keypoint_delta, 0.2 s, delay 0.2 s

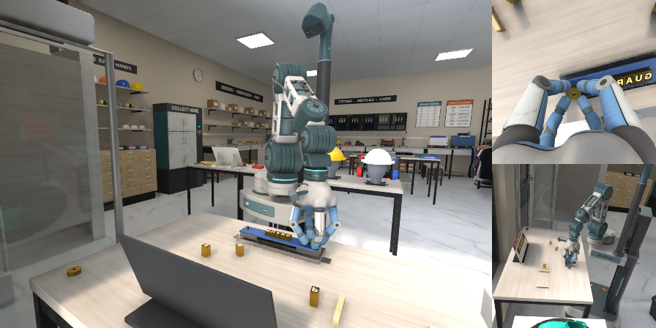R 180 270 586, 0 100 0, 3 0 100, 23, tips 0 -20 158, 20 0 157, 0 22 157, -22 0 157. Base. Camera 324, 0 12 99, 100 -1 0

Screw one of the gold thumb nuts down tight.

R500500500486500521515500479t500509496i489500494m500487494r511500495 B500500500
